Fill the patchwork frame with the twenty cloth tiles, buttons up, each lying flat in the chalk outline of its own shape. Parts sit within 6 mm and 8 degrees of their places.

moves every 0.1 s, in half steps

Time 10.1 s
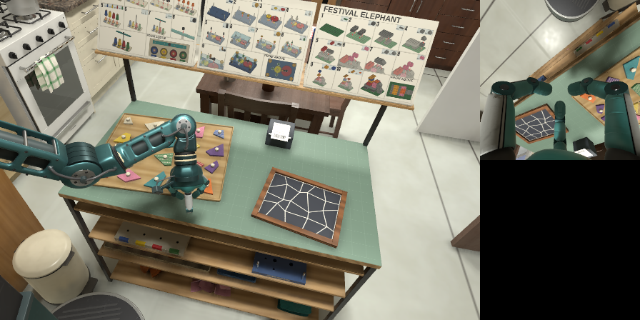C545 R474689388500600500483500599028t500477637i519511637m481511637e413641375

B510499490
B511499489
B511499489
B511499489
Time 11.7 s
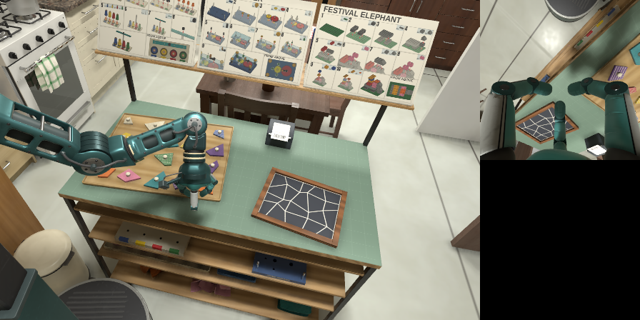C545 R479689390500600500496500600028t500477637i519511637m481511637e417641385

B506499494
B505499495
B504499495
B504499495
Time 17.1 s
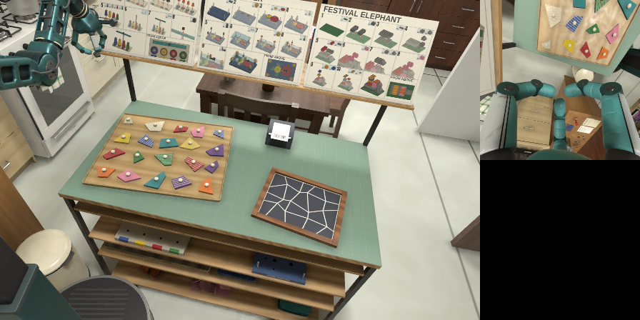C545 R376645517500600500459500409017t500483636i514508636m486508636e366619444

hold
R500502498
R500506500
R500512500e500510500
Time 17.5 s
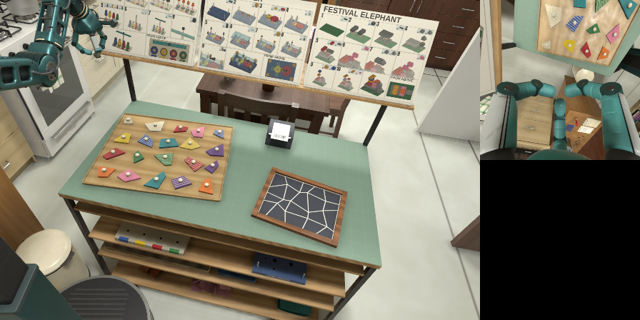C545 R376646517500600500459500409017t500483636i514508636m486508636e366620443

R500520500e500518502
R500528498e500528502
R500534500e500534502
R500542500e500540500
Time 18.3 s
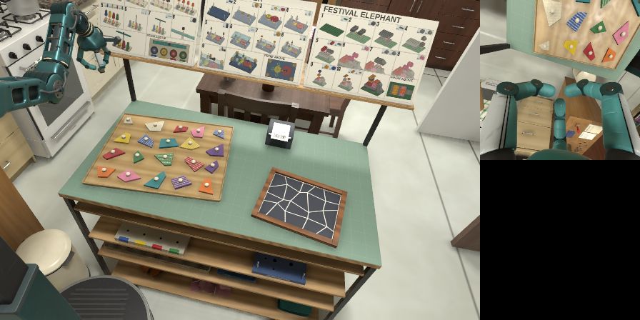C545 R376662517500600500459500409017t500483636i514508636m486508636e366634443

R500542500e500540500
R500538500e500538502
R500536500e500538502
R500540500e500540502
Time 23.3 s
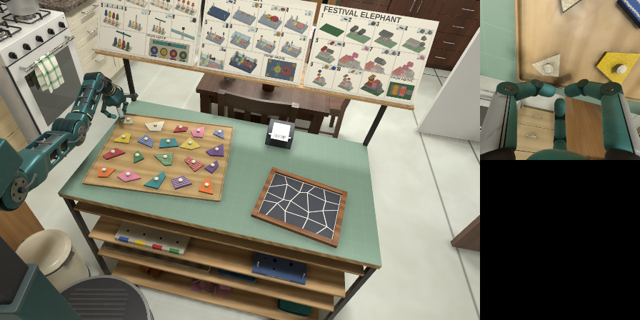C545 R378730531500600499459500409017t500483636i514508636m486508636e366682450

R533502533524512487500t500503498i496498497m504498497
R544498541531514483500t500501499i499499499m501499499
R544496541533512483500t500503499i496498498m504498498
R535504533528508486500t500504498i495497497m505497497
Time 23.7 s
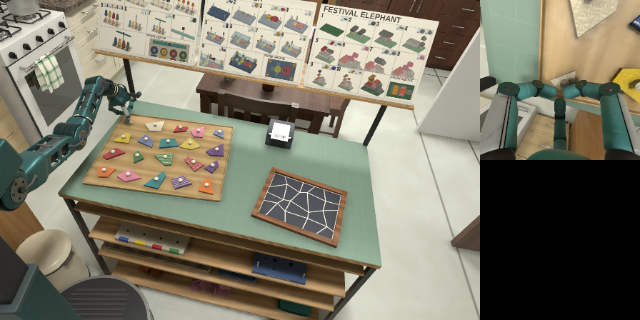C545 R386729539511598518452521415012t500485635i512507635m488507635e367687448

R523518522519504490500t500505497i494496496m506496496
R511526513510502494500t500499502i502501503m498501503
R505528505
R500526500i505503504
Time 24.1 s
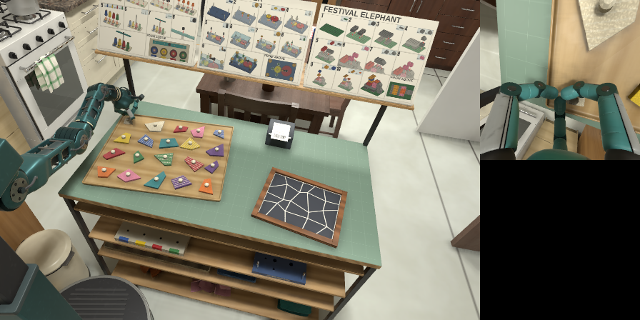C545 R389733542516595526452530418009t500487635i510506635m490506635e367690447

R497522495m498501501
R497514489497500503500
R494506482490500506500
R492500471483500510500
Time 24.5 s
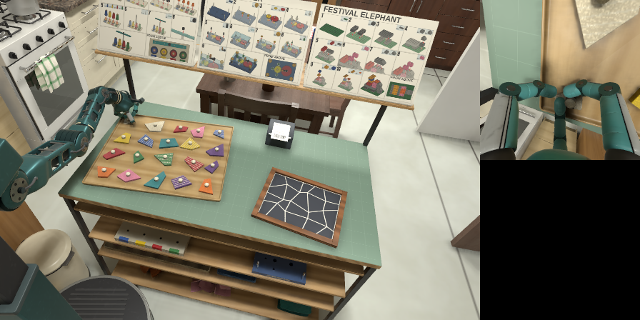C545 R389737541515596525451529418013t500485637i513508637m488507636e367691446

R490500463478500513500
R490500456474500514500
R490500456474500514500
R492500463478500513500
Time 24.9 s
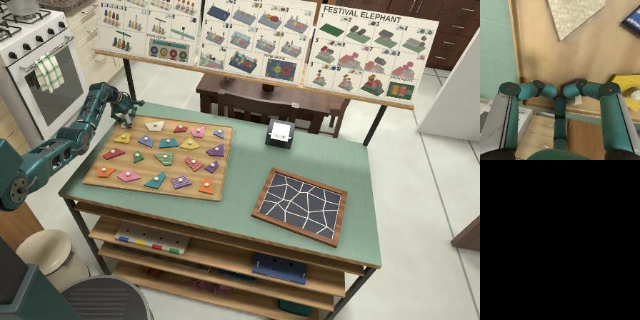C545 R386737532506599509449511414013t500485637i513508637m488507636e368690447

R494500474485500511500t500497500i502501500m497502500
R498492489t500492500i507504500m492504500
R502482500496500501500
R501472502498500500500i505503500
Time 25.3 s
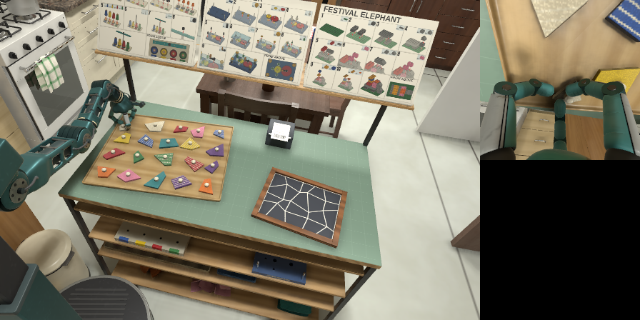C545 R385735528500600500449500414025t500479637i518510637m482510636e370687448

R499470498500502500500
R493478488500510500500
R487488478500520500500
R485492476498522500500
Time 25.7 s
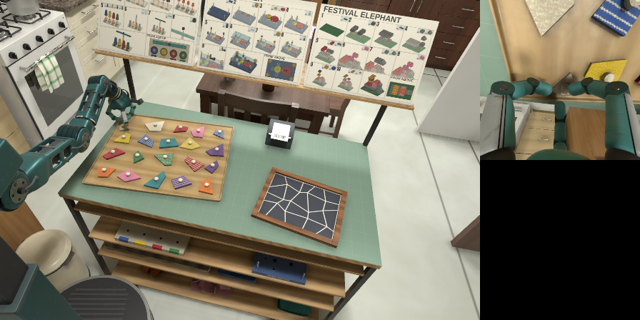C545 R384731526500600500443500418029t500477637i520511637m480511636e368688447

R488496481498518500500
R494496490500510500500
hold
hold
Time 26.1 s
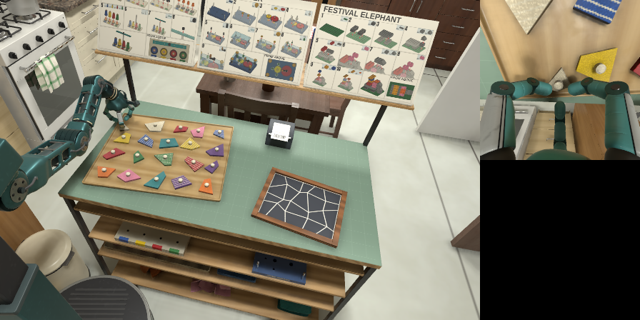C545 R383730523500600500436500423029t500477637i520511637m480511636e367691446

R500500500498500500500
hold
hold
hold
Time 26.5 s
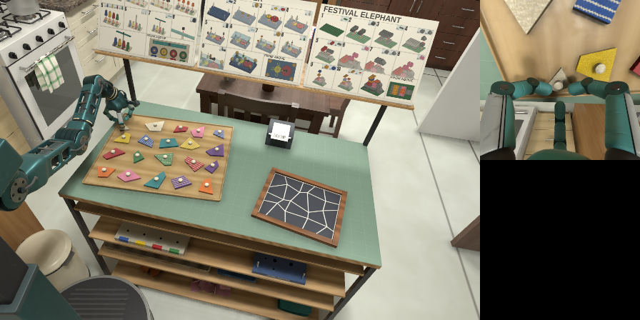C545 R383730523500600499436500423029t500477637i520511637m480511636e367690447

R502522500
R502542500
R500542498
R500524500
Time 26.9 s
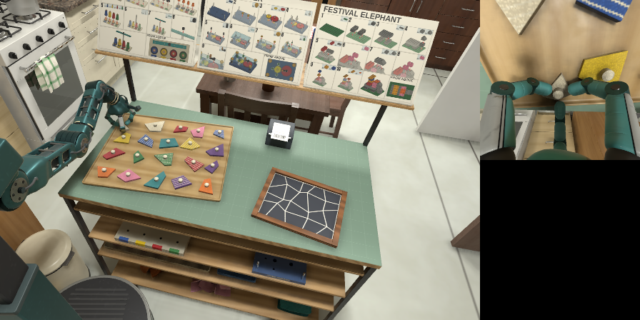C545 R383736523500600499436499423029t500477637i520511637m480511636e367692446

R500510502
R500504500
hold
Rt500504500i497498500m502499500
Rt500506500i495497500m504498500
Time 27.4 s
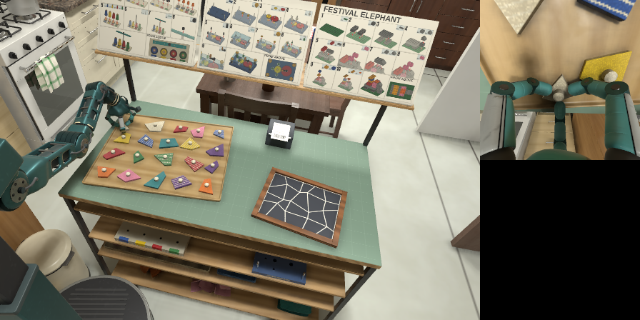C545 R383737523500600499436500423029t500477637i520511637m480511636e367693446

hold
Rt500504500i495497500m504498500
Rt500504500i495497500m504498500
Ri495497500m504498500
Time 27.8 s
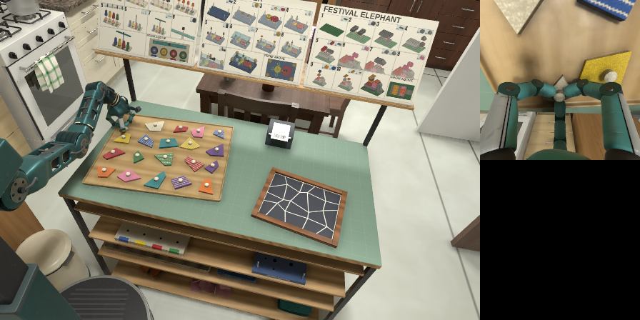C545 R383737523500600499436500423016t500484637i514508637m485509636e367693446

Rt500504500i495497500m504498500
Rt500502498i496498497m504498498
Rt500507494i490494491m511494492
Rt500512490i483490484m517490485
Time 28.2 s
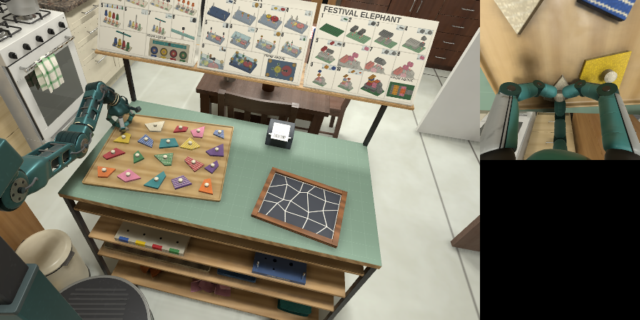C545 R383737523500600499436500423012t500486636i511507637m486508637e367693446

R500498500t500513490i482490484m518489484
R500486500
R500470500
R500450500
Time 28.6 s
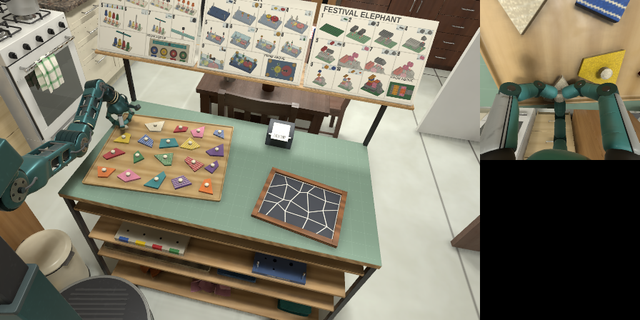C545 R383734523500600499436500423011t500487635i511506636m487508636e367692446

R500436500
R500438500
R500448500
R500470500
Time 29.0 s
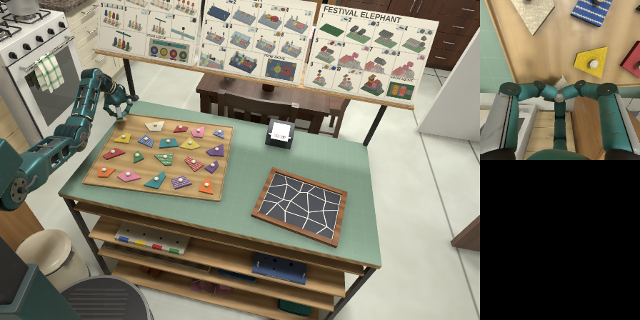C545 R383722523500600500436500423011t500487635i511506636m487508636e367687448

R500488500
hold
hold
B497500501
B490500504
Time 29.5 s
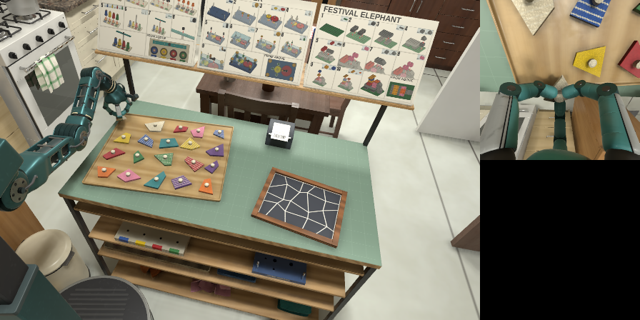C545 R383722523500600499436499423011t500487635i511506636m487508636e367686448

B479500508
B467500512
B456499516
B447499520
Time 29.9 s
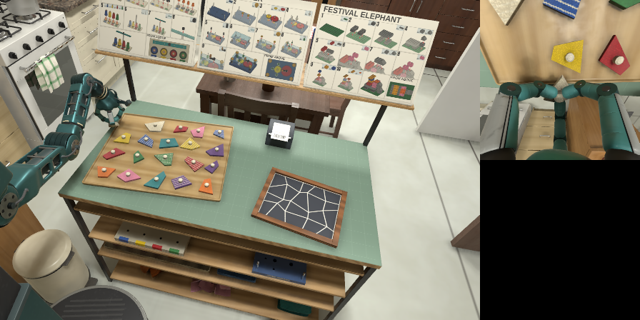C545 R376722509500600499440499420011t500487635i511506636m487508636e364686436

B439499522
R498498500 B434499523
B431498525
B430498526
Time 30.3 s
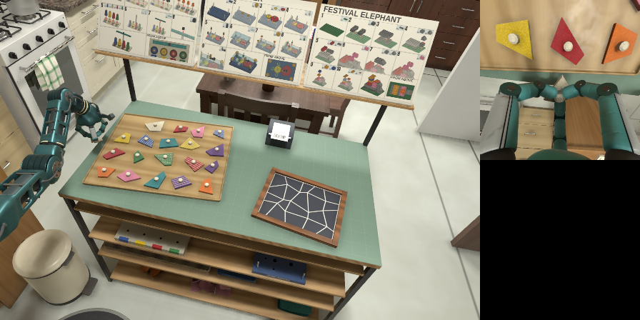C545 R366721482500600499445500416011t500487635i511506636m487508636e359686410

R500500498 B431498525
B434499523
B439499521
B446499519
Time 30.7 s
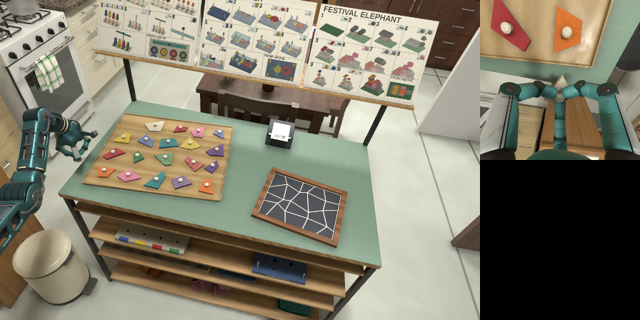C545 R359721455500600500451500413011t500487635i511506636m487508636e357686382

B455499518
R501502504 B465499513
B476500508
Rt500511492 B488500503
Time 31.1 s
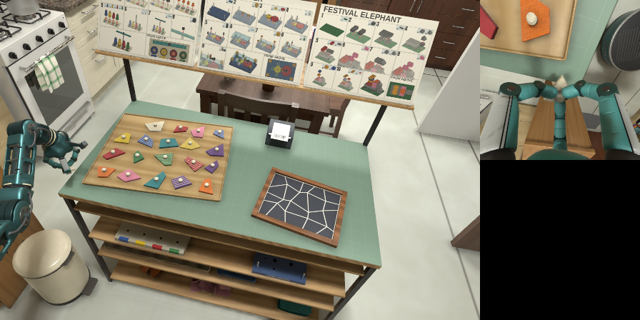C545 R356721443500600500454500411011t500487635i511506636m487508636e356686366

B497500498
B500500493
B500500485
B500500477
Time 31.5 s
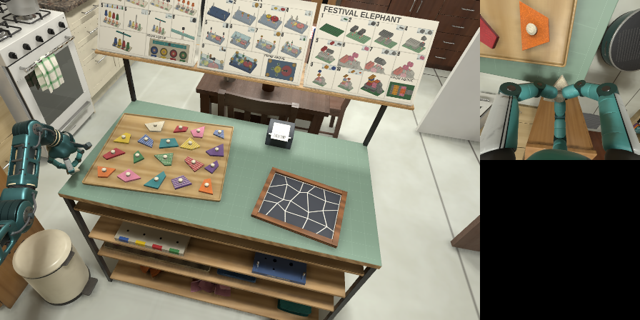C545 R360722443500600499451500413011t500487635i511506636m487508636e358686366

B500500470
R502500499 B500500463
R502502500 B500500456
B500500449
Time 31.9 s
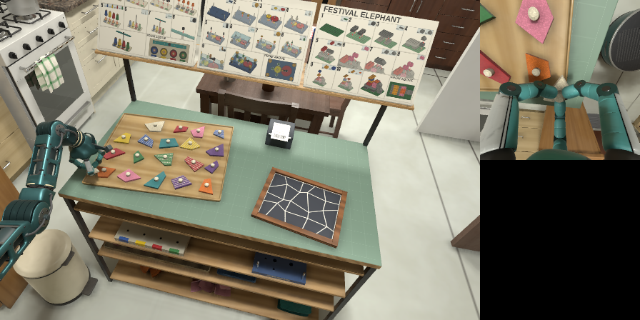C545 R380721443500600499442500419011t500487635i511506636m487508636e368686367

B500500444
R502498499 B500500438
B500500433
R502500500 B500500428
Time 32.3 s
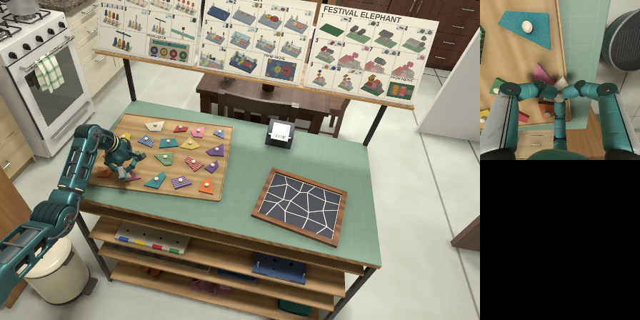C545 R408721439500600499430500429011t500487635i511506636m487508636e386686366

B500500424
B500500420
B500500417
Rt500511493m518489484 B500500414
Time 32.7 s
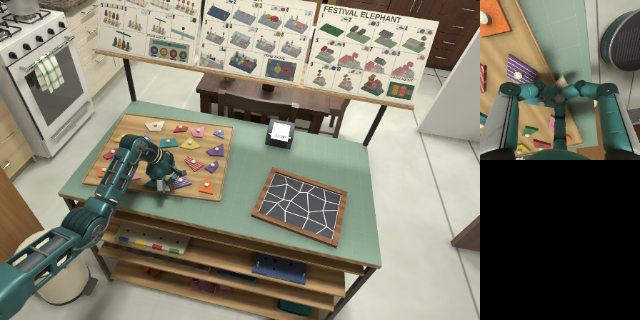C545 R451721424500600499414500449011t500487635i511506636m487508636e408686360

B500500412
R500500498 B500500411
B500500411
B500500411
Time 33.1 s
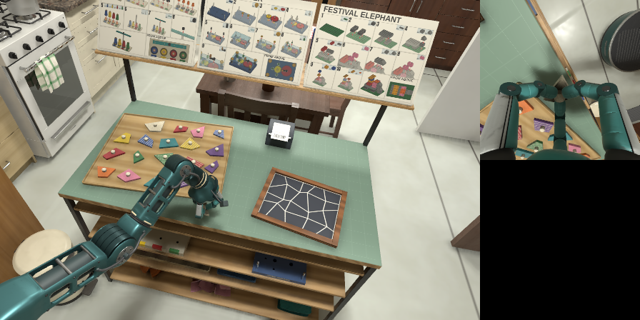C545 R488721399500600499404500472011t500487635i511506636m487508636e430686348

R500498500 B500500411
B500500413
R500498500500502498500 B500500415
B500500417
